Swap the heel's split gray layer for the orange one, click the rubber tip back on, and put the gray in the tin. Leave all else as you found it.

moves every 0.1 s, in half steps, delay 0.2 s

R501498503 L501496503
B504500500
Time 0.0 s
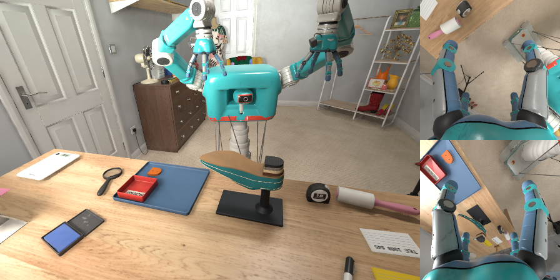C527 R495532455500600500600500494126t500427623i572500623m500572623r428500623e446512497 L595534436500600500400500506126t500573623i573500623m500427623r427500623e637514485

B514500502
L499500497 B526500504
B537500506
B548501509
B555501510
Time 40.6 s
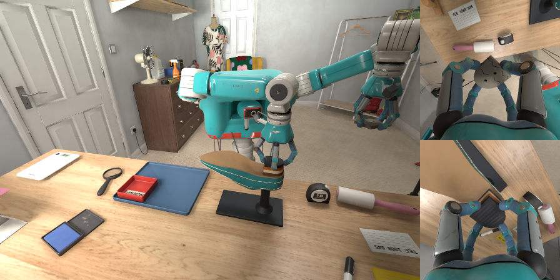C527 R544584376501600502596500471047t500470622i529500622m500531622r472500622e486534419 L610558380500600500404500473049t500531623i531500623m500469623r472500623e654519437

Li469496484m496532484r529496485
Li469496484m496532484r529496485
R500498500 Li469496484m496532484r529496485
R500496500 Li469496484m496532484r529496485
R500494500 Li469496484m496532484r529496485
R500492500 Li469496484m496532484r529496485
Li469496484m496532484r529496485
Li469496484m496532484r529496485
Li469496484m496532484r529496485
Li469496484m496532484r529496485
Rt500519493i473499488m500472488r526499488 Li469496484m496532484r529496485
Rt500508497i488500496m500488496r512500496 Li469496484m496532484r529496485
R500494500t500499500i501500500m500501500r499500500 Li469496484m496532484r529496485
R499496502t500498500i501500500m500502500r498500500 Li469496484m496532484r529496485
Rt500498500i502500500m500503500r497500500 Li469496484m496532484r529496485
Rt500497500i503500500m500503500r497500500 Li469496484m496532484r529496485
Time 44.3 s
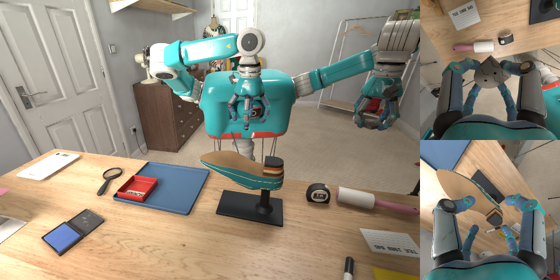C527 R527557396500600500596500471069t500459622i541500623m500541623r459500622e462516426 L610559380500600500404500473049t500531623i531500623m500469623r473500623e654519437

Li469496484m496532484r529496485 B502499474
L498496503i469496484m496532484r529496485 B502499468
R499496502 Li469496484m496532484r529496485 B503497462
L498498499i469496484m496532484r529496485 B504496456
Li469496484m496532484r529496485 B504494451
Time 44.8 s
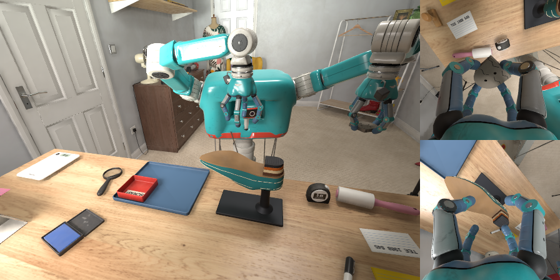C527 R520557397500600500594500465069t500459622i541500623m500541623r459500622e457516431 L601558375500600500402500480049t500531623i531500623m500469623r473500623e649519428

R499498502 Li469496484m496532484r529496485 B505493447
Li469496484m496532484r529496485 B505490444
Li469496484m496532484r529496485 B505488441
L499496502i469496484m496532484r529495485 B506485437
R499496502 Li469496484m496532484r529495486 B506483435
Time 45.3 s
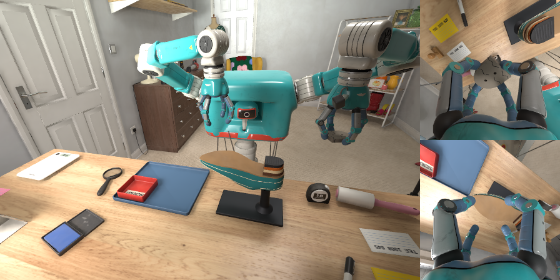C527 R500557401500600500584500446069t500459622i541500623m500541623r459500622e445516447 L574558362500600500400500501049t500531623i531500623m500469623r473500623e632519404

Li469496484m496532484r529495486 B506480435
Li469496484m496532484r529495485 B507477433
Li469496484m496532484r530495485 B508474435
R497498501 Li469496484m496532484r529495485 B509472437
Li469496484m496532484r529495486 B510469437
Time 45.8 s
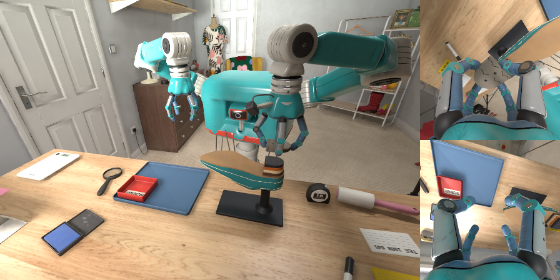C527 R473557413500600500564500423069t500459622i541500623m500541623r459500622e435516473 L533558354500600500405499530049t500531623i531500623m500469623r473500623e600519376

Li469496484m496532484r529495486 B511466441
Li469496484m496532484r529495485 B512463443
L500498500i469496484m496532484r530495485 B512461445
Li469496484m496532484r529495485 B511458448
Li469496484m496532484r529495486 B510456452
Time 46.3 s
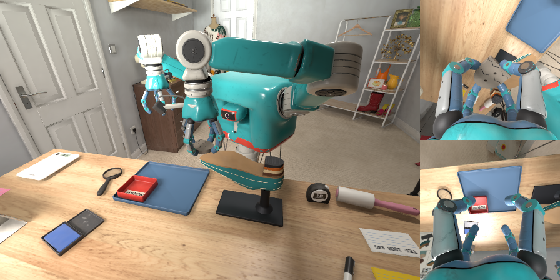C527 R449557433500600500537500407069t500459622i541500623m500541623r459500622e432516502 L488558358500600500419500558049t500531623i531500623m500469623r473500623e559519359

L502496501i469496484m495532484r529495486 B510453457
Li469496485m495532485r529495486 B509451461
Li469496484m495532484r529495485 B508449466
Li469496484m495532484r530495485 B507447472
Li469495484m495532484r529495485 B506445478
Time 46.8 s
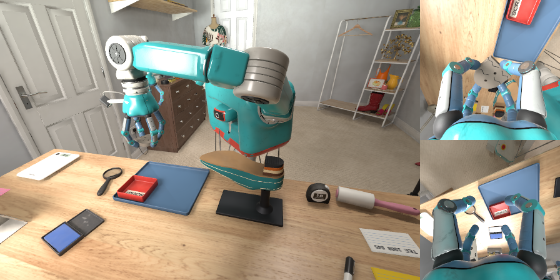C527 R434557453500600500512500401069t500459622i541500623m500541623r459500622e435516525 L452558371500600500437500577049t500531623i531500623m500469623r473500623e521519353

Li469495484m495532484r529495486 B505443484
Li469495484m495532484r529495486 B504441490
L504496501i469495485m495532485r529495486 B503440498
R503496499 Li469495484m495532484r529495485 B502439506
Li469495484m495532484r529495485 B500438513
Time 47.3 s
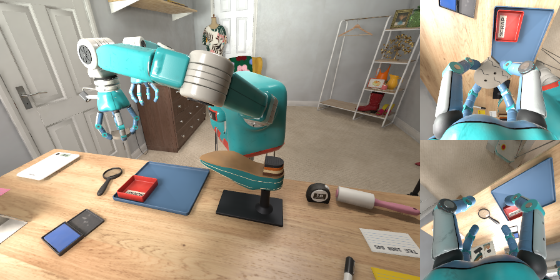C527 R426557467500600500496500400069t500459622i541500623m500541623r459500622e439516538 L431559383500600500450500587049t500531623i531500623m500469623r472500623e496519354

L504496498i469495484m495532484r529495485
Li469495484m495532484r529495486
L501498503i469495484m495532484r529495486
Li469495485m495532485r529495486
Li469495484m495532484r529495485
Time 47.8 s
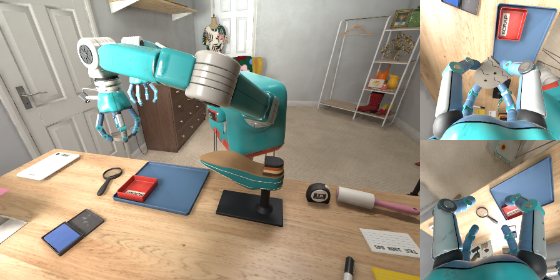C527 R427557463499600500499500400069t500459622i541500623m500541623r459500622e436516535 L434558379500600501447499585049t500531623i531500623m500469623r473500623e500519353

Li469495484m495532484r529495485
Li469495484m495532484r529495486
Li469495484m495532484r529495486
Li469495484m495532484r529495486
Li469495485m495532485r529495486
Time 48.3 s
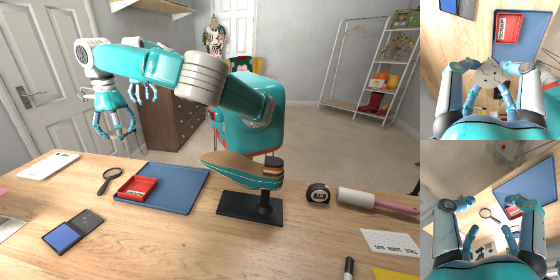C527 R425557467500600500496500400069t500459622i541500623m500541623r459500622e438516537 L430558383500600500450500586049t500531623i531500623m500469623r473500623e496519354

R501498506 L501500503i469495484m495532484r529495485 B500500499
R500498514 L498508506i469495484m495532484r529495485
R500498529 L495518514i469495485m495532484r529495486
R495498550 L484536528500502500500i469495484m495532484r529495486
R501494552 L488546535i469495484m495532484r529495486
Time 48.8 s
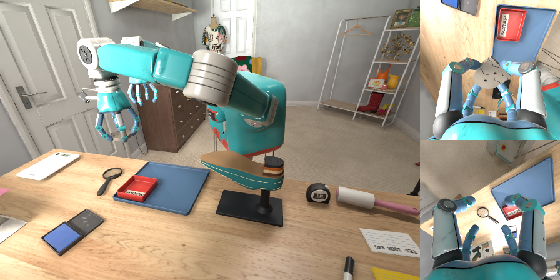C527 R426557466499600500498500400069t500459622i541500623m500541623r459500622e436516537 L432559381499600501448499586049t500531623i531500623m500469623r473500623e497519353

R505494535 L490562539i469495484m495532484r529495485
R500498517 L484574542500502500500i470495485m495532485r529495486
R497500508 L479578546i470495485m495532485r529495486
L482578548500502500500i469495484m495532484r529495485
R504496501 L482576548i469495484m495532484r530495485e462528525
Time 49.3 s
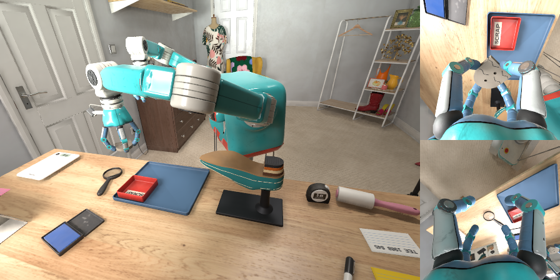C527 R425557477500600500497500400069t500459622i541500623m500541623r459500622e437517547 L427575392500600500450500587049t500531623i531500623m500469623r473500623e490525356

L480576547500502500500i469495484m495532484r530495485e463530526
L480576547i470495484m495532484r529495486e462536528
L483570544502502501500i470495484m495532484r529495486e464536529
L487558537i470495485m495532484r529495486
L489542527499502502500i470495485m495532484r530495485
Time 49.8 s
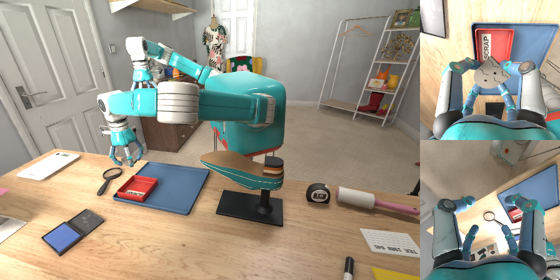C527 R425557477500600500497500400069t500459622i541500623m500541623r459500622e437517548 L421597405501600500452500587049t500531623i531500622m500469623r473500623e479534363

L493526517i470495485m495532484r530495485
L498512511i470495485m495532484r530495485
Li470495485m495532485r529495486
L502498501i470495485m495532485r529495486
Li470495485m495532484r530495485
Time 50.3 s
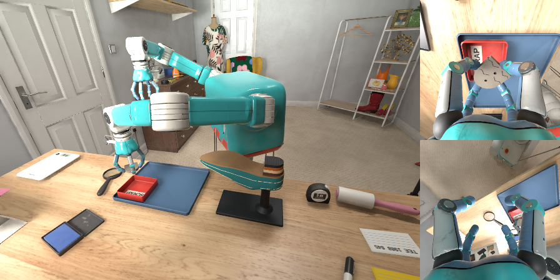C527 R425557477500600500497500400069t500459622i541500623m500541623r459500622e437517548 L418609411500600500453500588049t500531623i531500622m500469623r473500623e474540368

Li470495485m495532484r530495485
Li470495485m495532484r530495485
Li470495485m495532485r529495486
L503502499i470495485m495532485r529495486
L505510496i470495485m495532484r530495485
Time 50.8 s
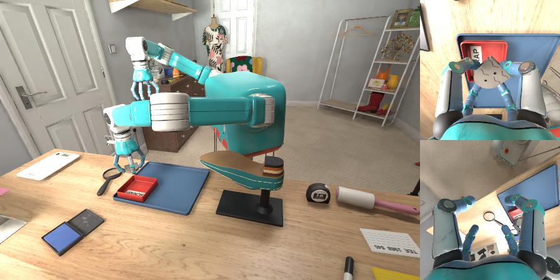C527 R425557477500600500497500400069t500459622i541500623m500541623r459500622e437517548 L418609411500600500453500588049t500531623i531500622m500469623r473500623e474540368

L507524490i470495485m495532484r530495485
L511544483i470495485m495532484r530495485
L512556482i470495486m495532485r529495486
L509560487i470495486m495532485r529495486
L504554493502500501500i470495485m495532484r530495485
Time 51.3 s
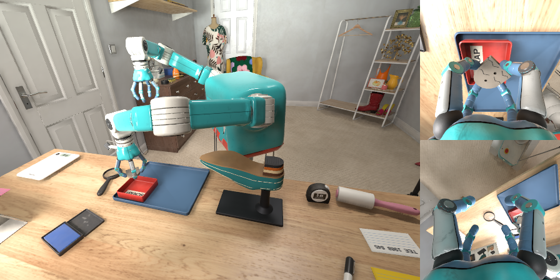C527 R425557477500600500497500400069t500459622i541500623m500541623r459500622e437517548 L419615409500600500453500588049t500531623i531500622m500469623r473500623e474543366

L504540498i470495485m495532484r530495485
L503526499500500500500i470495485m495532484r530495485
L502518501i470495486m495532485r529495486
L502512501i470495486m495532485r529495486
Li470495485m495532484r530495485
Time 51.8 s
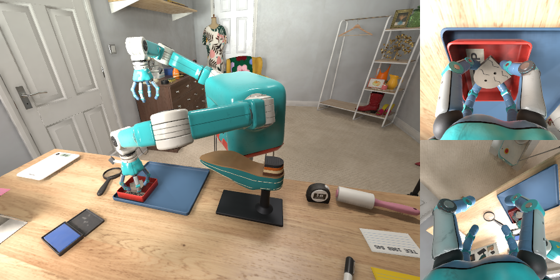C527 R425557477500600500497500400069t500459622i541500623m500541623r459500622e437517548 L420628407500600500453500588049t500531623i531500622m500469623r473500623e474550365

L502498501i470495485m495532484r530495485
Li470495486m495531485r530495486
Li470495486m495531485r529495486
Lt500489497i482497494m497518494r517497494
Lt500499500i498500500m500502500r502500500
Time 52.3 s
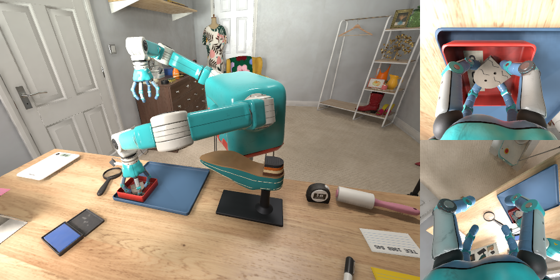C527 R425557477500600500497500400069t500459622i541500623m500541623r459500622e437517547 L420630407500600500453500588049t500531623i531500622m500469623r473500623e474551365

Lt500501500i501500500m500499500r499500500
Lt500502500i502500500m500498500r498500500
Lt500503500i503500500m500497500r497500500
Lt500507500i507500500m500493500r490500500
L500492500t500509500i509500500m500490500r485500499
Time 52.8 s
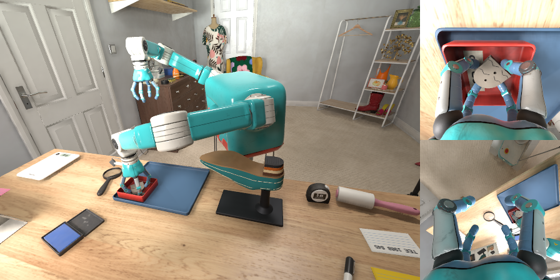C527 R425557477500600500497500400069t500459622i541500623m500541623r459500622e437517547 L420630407500600500453500588053t500534623i533500623m500467623r470500624e474551365

L500482500t500505500i506500500m500489500r485500499
L500464500t500502500m500494500r492500499
L502444501m500499500r499500500
L504426501r502500500
L507412500e513450495
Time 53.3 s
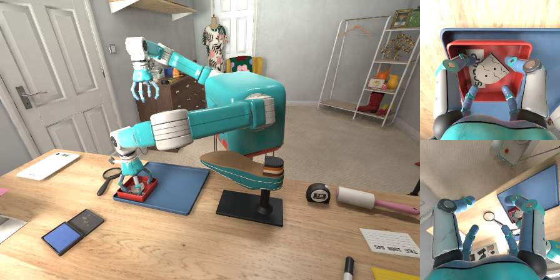C527 R425557477500600500497500400069t500459622i541500623m500541623r459500622e437517547 L420627407500600500453500588071t500541623i541500623m500457623r456500623e474549365

L519408501e520442492
L534406499e527446485
L544414499
L543424500
L538442501
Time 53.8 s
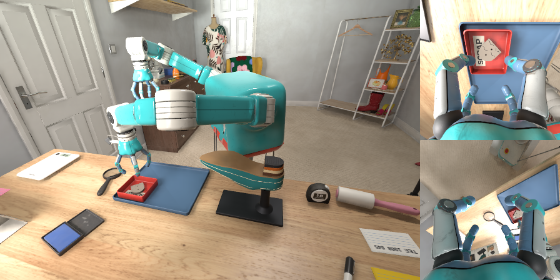C527 R425558477500600500497500400069t500459622i541500623m500541623r459500622e437517547 L424604407500600500453500588070t500541623i541500623m500458623r457500623e480536362

L526460501
L514478500
L507490500
hold
hold
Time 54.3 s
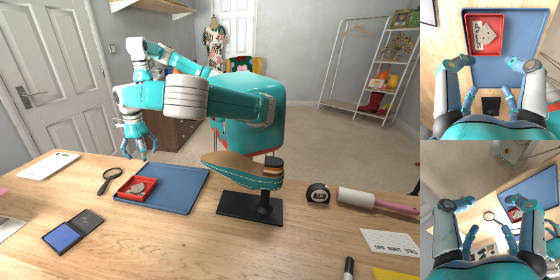C527 R425557477500600500497500400069t500459622i541500623m500541623r459500622e437517547 L433591407500600501453499588070t500541623i541500623m500458623r458500623e486529358

hold
hold
hold
hold
hold
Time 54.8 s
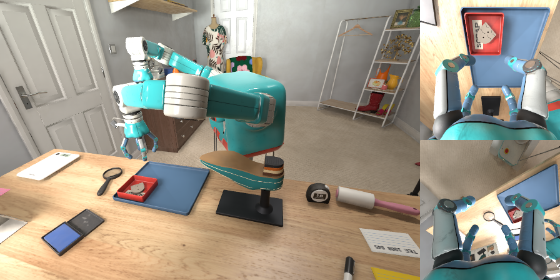C527 R425557477500600500497500400069t500459622i541500623m500541623r459500622e437517547 L433590407500600501453499588070t500541623i541500623m500458623r458500623e486528358

hold
hold
hold
hold
hold
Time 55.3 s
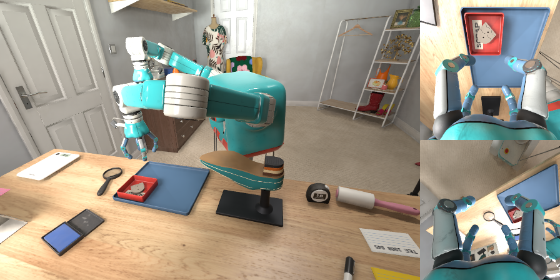C527 R425557477500600500497500400069t500459622i541500623m500541623r459500622e437517547 L433590407500600501453499588070t500541623i541500623m500458623r458500623e486528358

hold
hold
hold
hold
hold
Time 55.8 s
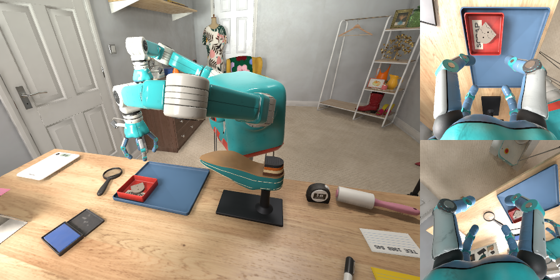C527 R425557477500600500497500400069t500459622i541500623m500541623r459500622e437517547 L433590407500600501453499588070t500541623i541500623m500458623r458500623e486528358

done
